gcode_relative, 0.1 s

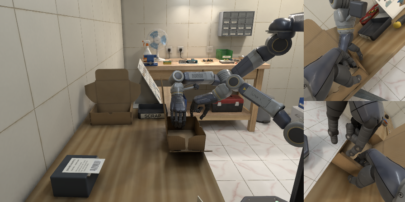R 554 -105 833, 0 0 -100, -1 100 0, 25, tips 15 27 124, 22 67 126, 4 67 125, -12 67 121, -27 69 109. L 480 -91 883, 21 -8 -97, -94 27 -22, 18, tips 15 -24 125, 15 -70 126, 7 -44 75, -10 -40 66, -22 -39 60. Base. Camera 699 874 1289, 0 -95 -32, -100 1 -1

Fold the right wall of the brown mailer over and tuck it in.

T1 G91 G1 X0.6 Y-0.3 Z-0.1 A0.0 B0.0 C0.0 S25.0
T2 G91 G1 X0.0 Y0.0 Z0.0 A0.0 B0.0 C0.0 S19.2
